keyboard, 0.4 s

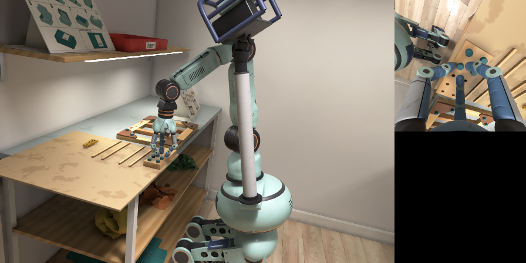R -85 476 1160, 0 100 0, -95 0 30, 23, tips 0 -19 147, 17 10 147, -17 10 147. Base. Camera 534, 4 31 95, 99 -12 0

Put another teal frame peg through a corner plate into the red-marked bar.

> f15
